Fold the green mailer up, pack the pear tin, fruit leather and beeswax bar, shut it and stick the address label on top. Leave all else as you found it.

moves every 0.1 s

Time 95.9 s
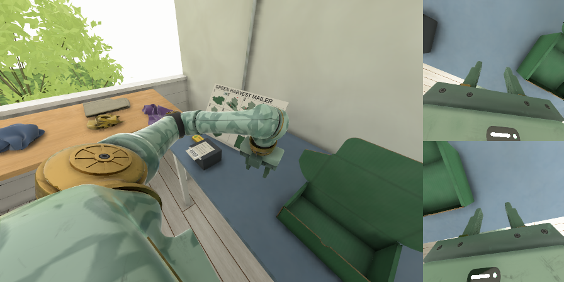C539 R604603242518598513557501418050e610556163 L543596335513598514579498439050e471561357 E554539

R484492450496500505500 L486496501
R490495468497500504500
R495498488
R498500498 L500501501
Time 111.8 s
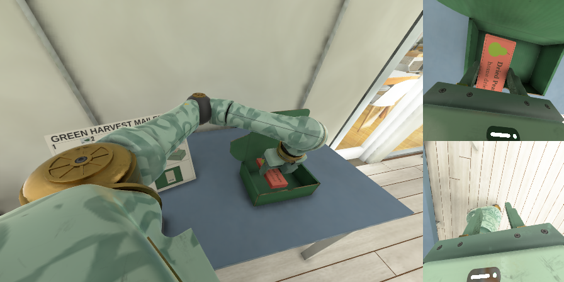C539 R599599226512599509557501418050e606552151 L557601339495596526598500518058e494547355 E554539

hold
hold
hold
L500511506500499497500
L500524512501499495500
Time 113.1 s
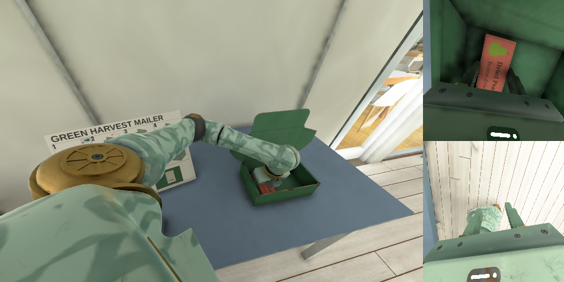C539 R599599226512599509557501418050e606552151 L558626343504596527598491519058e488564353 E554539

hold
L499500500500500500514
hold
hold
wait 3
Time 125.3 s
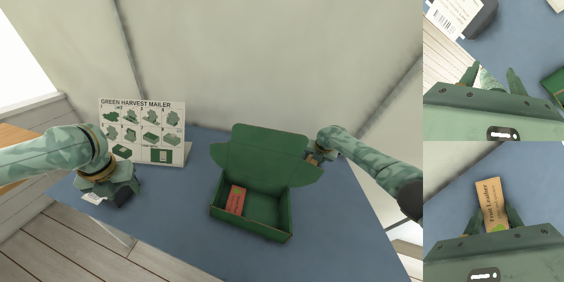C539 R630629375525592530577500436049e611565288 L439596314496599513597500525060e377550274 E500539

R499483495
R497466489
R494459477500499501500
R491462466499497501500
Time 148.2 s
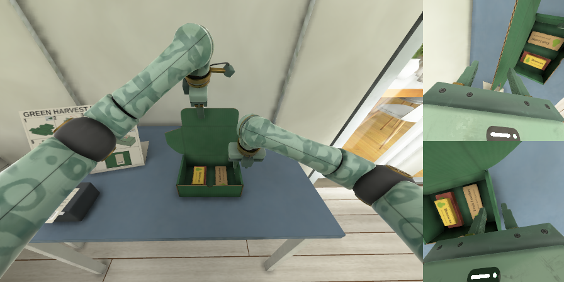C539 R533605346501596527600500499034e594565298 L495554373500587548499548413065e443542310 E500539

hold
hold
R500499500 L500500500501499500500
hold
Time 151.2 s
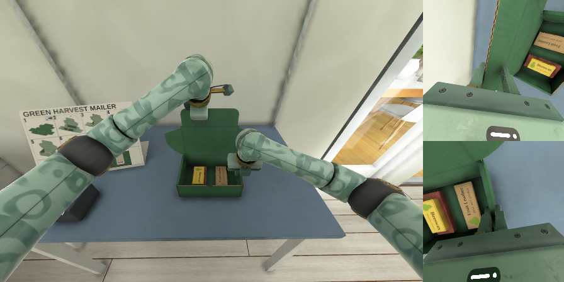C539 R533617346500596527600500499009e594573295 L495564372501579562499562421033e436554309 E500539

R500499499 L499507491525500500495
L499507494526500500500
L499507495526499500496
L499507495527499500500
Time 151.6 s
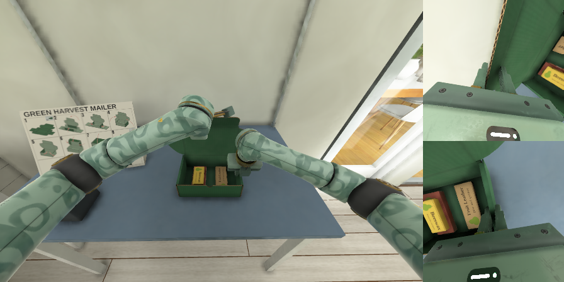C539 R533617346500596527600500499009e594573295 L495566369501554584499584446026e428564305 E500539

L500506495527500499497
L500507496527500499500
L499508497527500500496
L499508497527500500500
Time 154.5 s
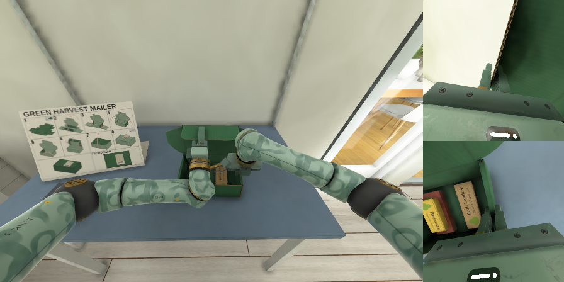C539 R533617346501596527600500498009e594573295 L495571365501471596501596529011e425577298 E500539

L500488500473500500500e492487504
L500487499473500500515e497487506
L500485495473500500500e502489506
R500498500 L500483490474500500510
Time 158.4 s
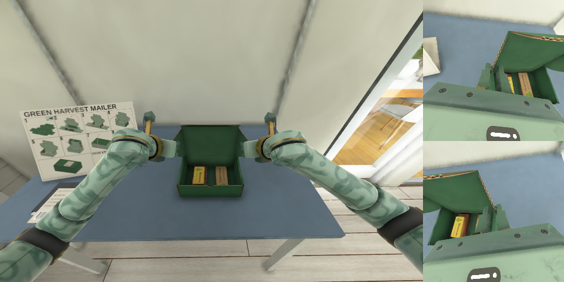C539 R536587356485562577598500519015e606580283 L470585357517561577598500479015e409592280 E500539

R475499494500525500500 L524500494499475500500
R477498497500524500500 L523500497500476500500
R487498499501516500500 L513500499500485500500
R498498499501506500485 L502499499500494500485
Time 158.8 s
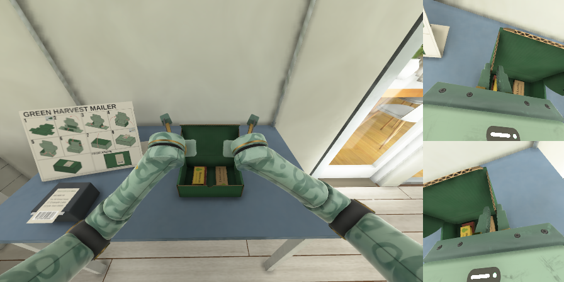C539 R529587355507562578600500492015e585586290 L477585356496562579600500505015e430597284 E500539

L498499499
R501499498500500500500
L501499499
hold
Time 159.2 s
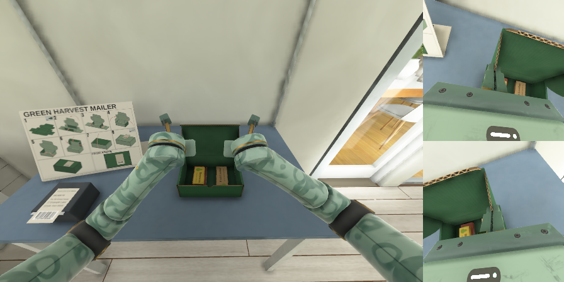C539 R530587354508562578600499491001e585587290 L476585356495562579600501506002e430597284 E500539

hold
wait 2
R499504493505499501500 L501504493505500499500
R499509486510499502500 L501509486510500499500
R499513482511499502500 L501512482512501499500
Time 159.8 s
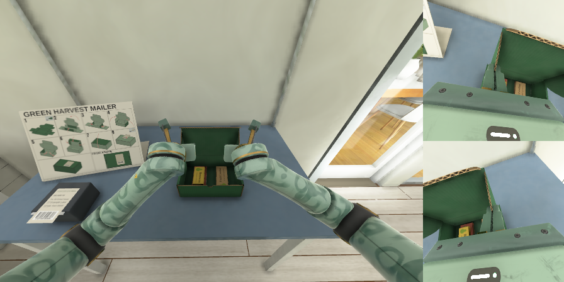C539 R530588352507555584600500491001e588589288 L476586353495554584600500507002e426599281 E500539

R498515484509500502500 L501515484510501499500
R498518486509499502500 L501518486509501498500
R498521486508499502500 L501520486507501498500
R499523487507499502500 L501522487506501498500
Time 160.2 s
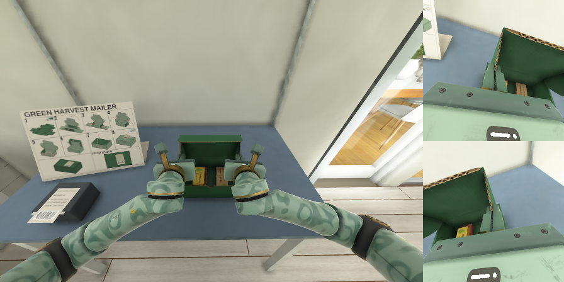C539 R530593346507537593600502491002e593592282 L476591347496536593600498506002e416601274 E500539

R498525488506499502500 L501524489506501498500e486503487
R498526490505498501500e509504491 L501525491506501498500e487502489
R498527492505498501500e507503492 L501526493506501498500e490502489
R499528494505499501500e505504492 L501527496506501498500e492502490
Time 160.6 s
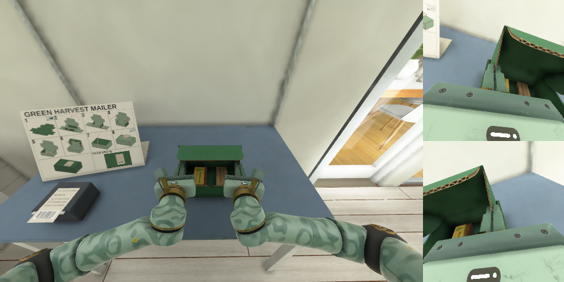C539 R529599343506521598600504493002e597594278 L476597344496521598600496505002e410602269 E500539

R499528496504499501500 L501526497505501499500
R499521498499499501500 L501520500500501499500
R499514500 L501512501496501499500
L501507502
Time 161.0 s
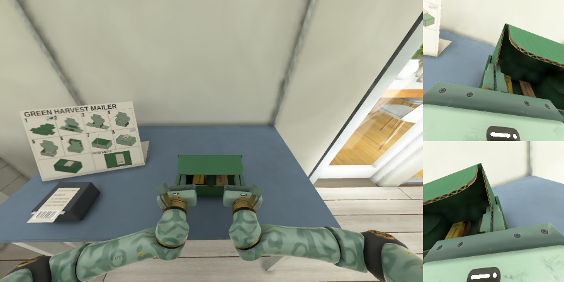C539 R530605340506510599600505493002e597596276 L476604342496511599600495504002e409602267 E500539

hold
hold
R499504501496498500500 L501503501496502500500
R499503501496497499510 L501502500496503501510
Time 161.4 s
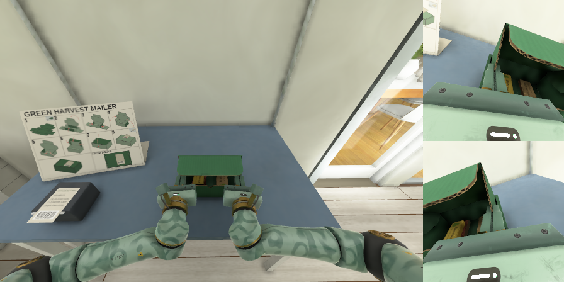C539 R529606340506512599600504493002e597596275 L476604342496512599600496504002e409602266 E500539

R499502500496497498500 L501501500496503501500
R500497497497497498511 L500498497496503502511
R502491483495498499500 L498491483495503502500
R507487473491498501500 L495485471492503504500
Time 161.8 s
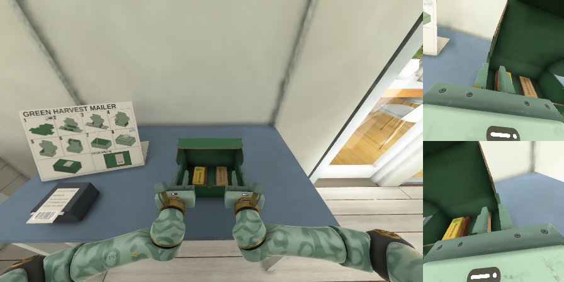C539 R529606339503516599600502497023e599595274 L476604340500516599600498501023e407601265 E500539

R519490485482495504500e530482494 L486484477485505512500e485492497
R531496505475491507488e548457500 L477486490480508520500e479481509
R535500520471490510500e553443500 L475486500477511524500e479475517
R531502524470490511477e544443498 L477485504477513524500e485473522
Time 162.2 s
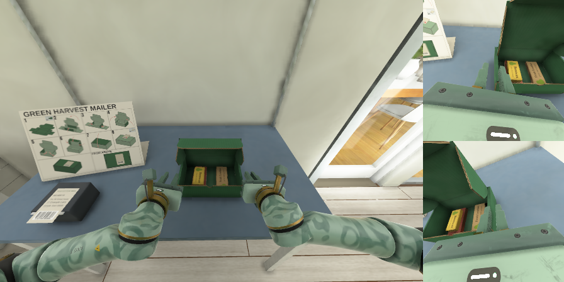C539 R540603337490547587599512506011e616581273 L468597333503542591597521487023e399595267 E500539

R521504529471490511500e528451503 L483479509477516522500
R512507536471490511500 L489475515476519520500
R508508541470491511500 L495471519476521519500
R506507541470491512500 L498469521477522518507
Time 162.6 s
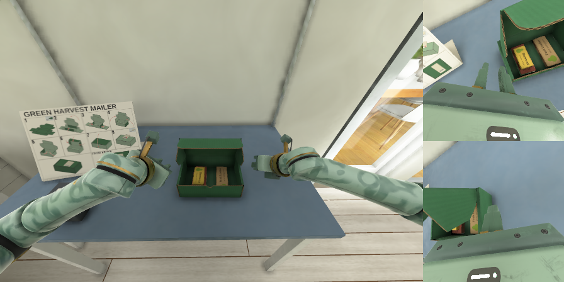C539 R547606351470576558595531509000e622565277 L463587338507571570580538453023e397581281 E500539

R504506540471491512500 L499467520477521516500
R500507538473492512500 L499468518477521515504
R491511532476493510500 L501471516479520514500
R482517526480493508500 L504475514481518512500
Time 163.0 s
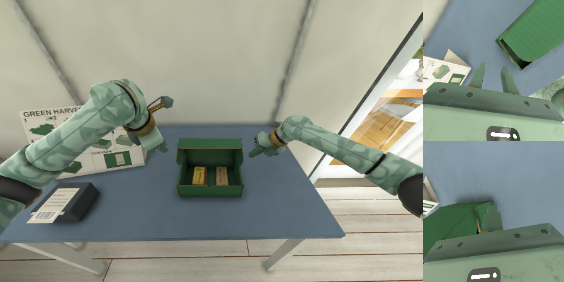C539 R547610367451584521587549504000e608562292 L463574346505591542552533421035e403559296 E500539

R475519521483494507500 L510477512482518510506
R466519515487496505500 L523479512480521507500e535455523
R459518509492498503500 L537481512478524506509e548451522
R457515502 L547483511478524504500e562453519
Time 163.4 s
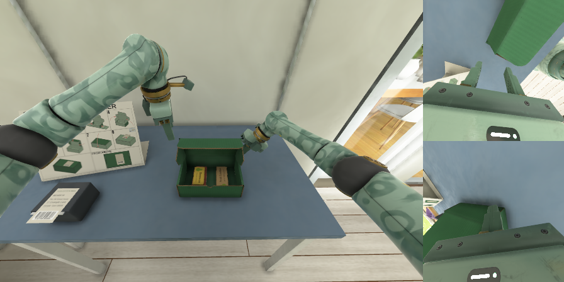C539 R533618374442582501582558499000e582563303 L472565352502599512522511403050e418540306 E500539

R462510498499500499500 L553488509481521502509e573464514
R477505498 L556497506488514501500e572481507
R492501499 L555506504494508500500
L555511502
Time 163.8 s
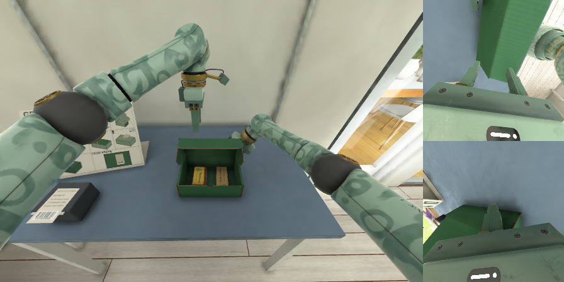C539 R523621374443582500582557499000e574564305 L491562355500600492500492400059e448530309 E500539

L549512501
L529508500
L509504500
hold
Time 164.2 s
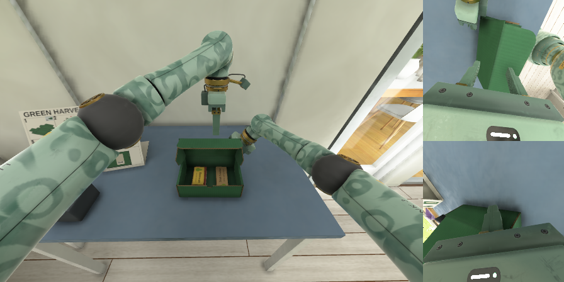C539 R523621374443582500582557499000e574564305 L507566356500600491498491400059e462530307 E500539

hold
L501500499
hold
hold
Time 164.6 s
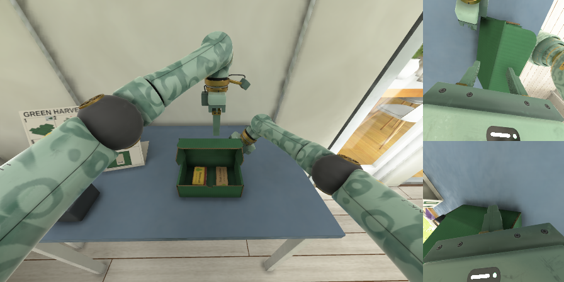C539 R523621373443582500582557499000e574564305 L507566356500600491499491400059e462530307 E500539

hold
hold
R501499497 L500505495
R500499494 L500510491
R500500492500501500500 L500508493
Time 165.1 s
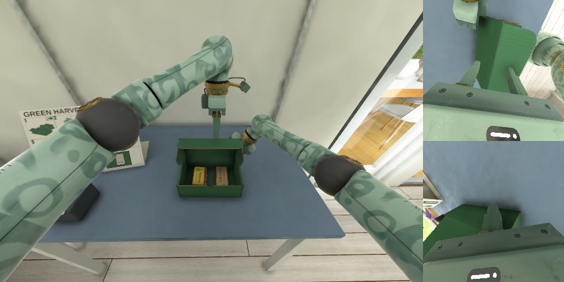C539 R523621372443582500582557499000e576564304 L507568354500600492499492400059e459533308 E500539

R500500492 L500504496
L500508493
R499499498 L500516487501500500500
L499519484502501500500
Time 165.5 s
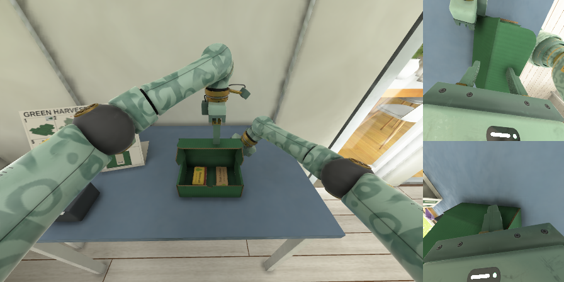C539 R523621371443582501582557498000e579565303 L507571352500600492499492400059e454536309 E500539

L499520482503500500500
L500520482505500500500
L500520483507500500500
L500523487509500500500
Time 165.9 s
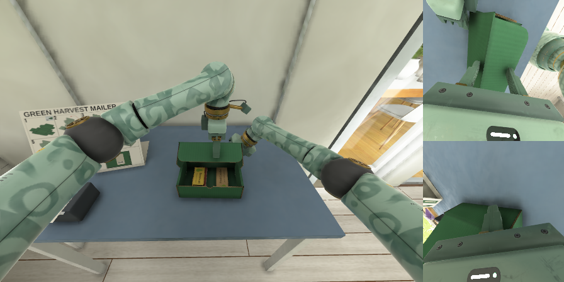C539 R523621371443582501582557498000e579565304 L507581344500600500498500400059e446543310 E500539

L499526492512500500493
L500526498516500499500
L500525500520500499491e487531495
L500524497521500500500
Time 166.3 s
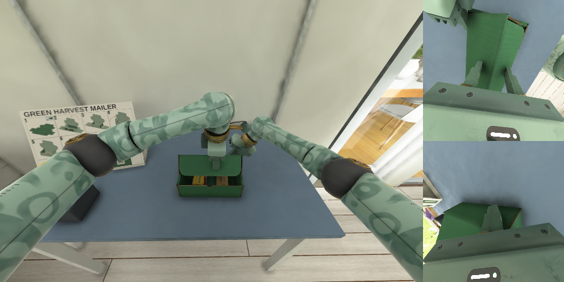C539 R523621371443582501582557498000e579565304 L507591342501597523498523403049e439553309 E500539

L499523492520500500494
L499522490518500500500
L500520490515500500500
L500512493509500500500
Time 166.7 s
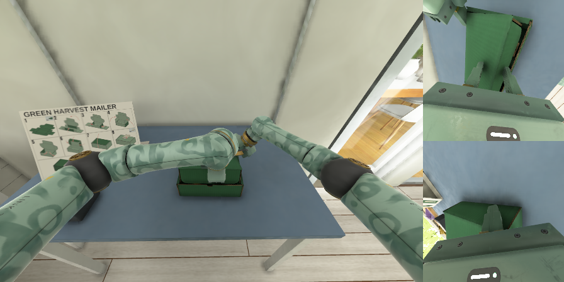C539 R523621371443582501582557498000e579565304 L507599339501589545498545411044e435563307 E500539

L500504497
L500501499500500500500
hold
L500501499498500500500
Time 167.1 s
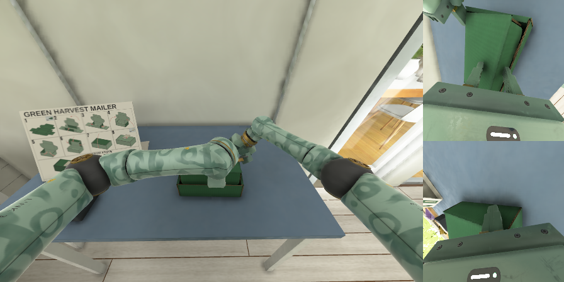C539 R523621371443582501582557498000e579565304 L507601338501586550498550414044e435564306 E500539

L500502497488500500500
L499503494478500501514
L499504492473500501500
L500505492473500500521
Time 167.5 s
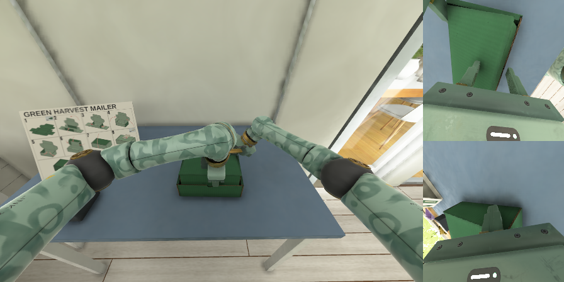C539 R523621371443582501582557498000e579565303 L507603335500598522498522402071e437561307 E500539

L501510494481500500500
R500499499 L501516496491500500500
L500518498497500500500e502516496
L500514499
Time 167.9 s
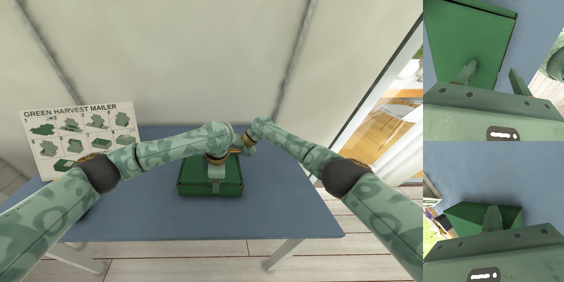C539 R523621370443582501582557498000e580565303 L507608334500600509498509400072e439563307 E500539

L500509500500500500503
hold
hold
hold
R515483505 L496482501501500500500
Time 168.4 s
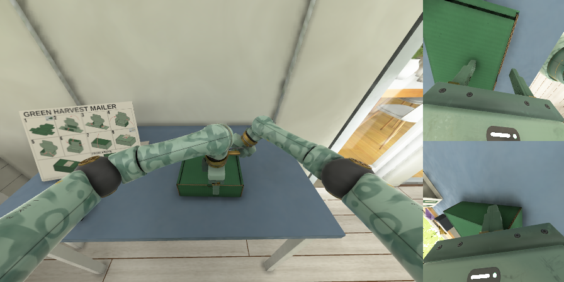C539 R523621370443582501582557498000e580565303 L507610334500600509498509400075e439565306 E500539

R531467510 L489466502503500500500
R542458507500501499500 L469467505509501499500
R544462500500502497500 L449482509514502498490
R546471496499505493500 L438491511517503498500e437512481
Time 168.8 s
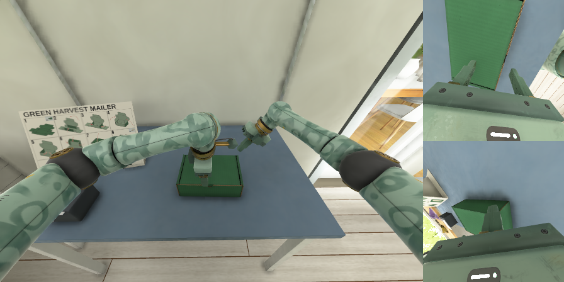C539 R538606373445583502583555497000e589558303 L495599336502598521497521402065e425560306 E500539

R548482494498509489500 L437494511518503499491e438517473
R548491493497511486500 L437495510518503499500
R546495492497512485500 L436495510518502498492
R543498491497513484500 L436496508519502498500
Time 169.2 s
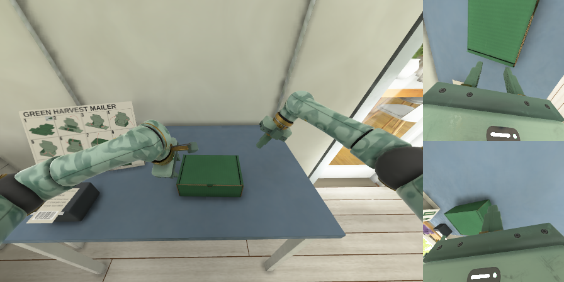C539 R558601370461592506590539482000e601552298 L469597341506589545494545411048e399566292 E500539

R540498492498512485500 L436497507520503499493
R525499495499507491500 L437498505521503499500
R510499498 L437499504521503498493
R501500499499500499500 L437500502522503497500
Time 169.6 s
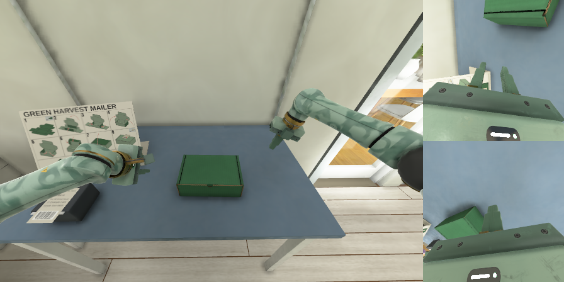C539 R569601368475597508592526471000e607549296 L442596344511572569492569428034e376565266 E500539

L439499501522503498490
L446499499520503498500
L454499499518502498500
L462500499515502498500
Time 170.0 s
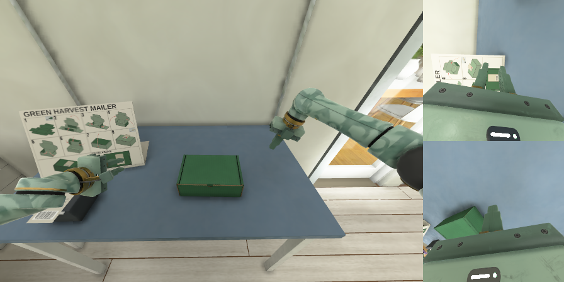C539 R569600368476597507592525471000e606549296 L421596344515551584492586449024e366550243 E500539

L478500499508502499500
L492500499
hold
hold
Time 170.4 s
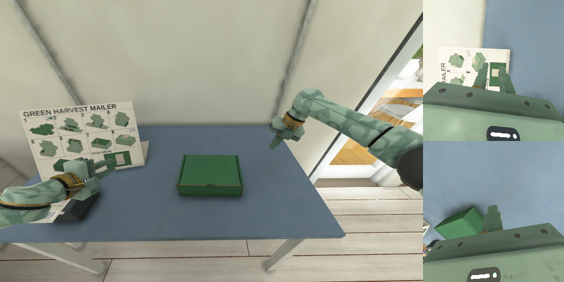C539 R569601368476597507592525471000e606549296 L412596344517543589492591458024e365546240 E500539

R499499499
hold
L501499499
hold
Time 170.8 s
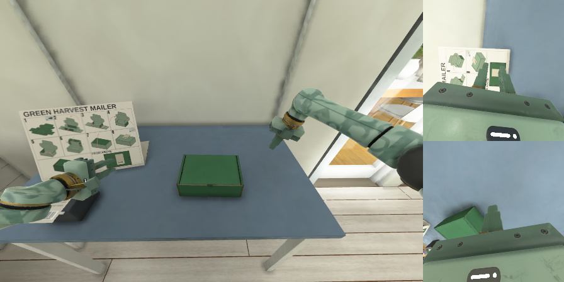C539 R569600368476597507592525471000e606549296 L413596344517543589492591458024e365546240 E500539

hold
hold
B497501506
B489502520
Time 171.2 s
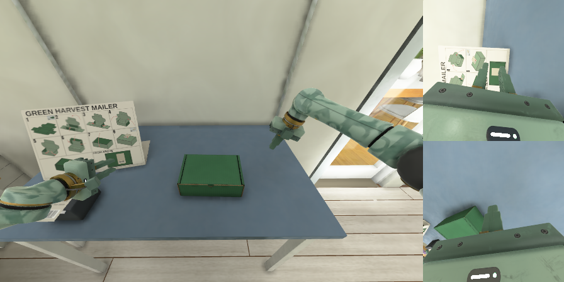C539 R569601368475597507592526471000e607549295 L413596343517543589492590458024e365545240 E500539

B478504538
B469506552
B465506560
B465506561
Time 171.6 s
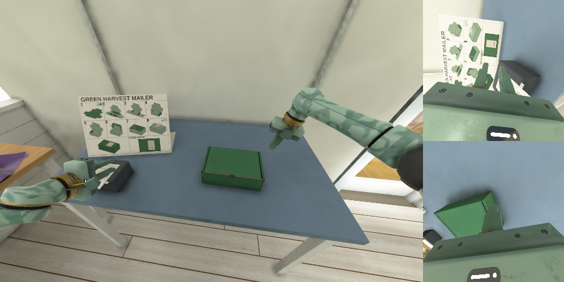C539 R569600368476597507592525471000e609549296 L413596344517542589492591458024e366546245 E500539

B469505554
B477504540
B488503522
hold
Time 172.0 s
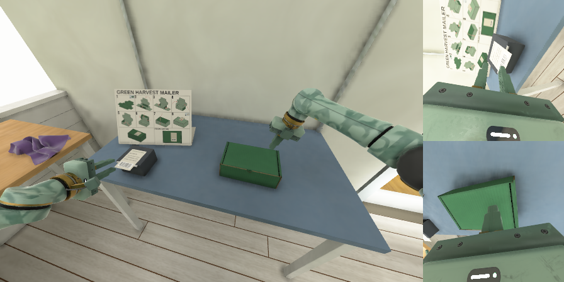C539 R569600368476597507592525471000e607549297 L413596344517542589492591459024e365546241 E500539

L502501502500500500500
hold
hold
R500499499
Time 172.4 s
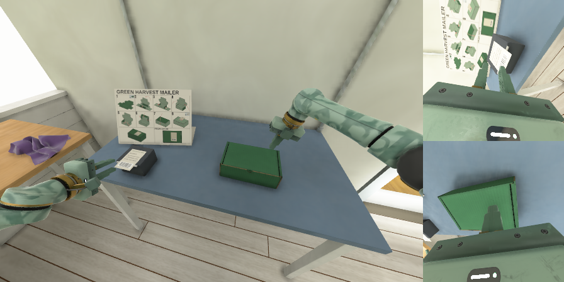C539 R569600368476597507592525471000e606549296 L413596344517542589492591459024e365546240 E500539

hold
hold
hold
L497508502507501499500
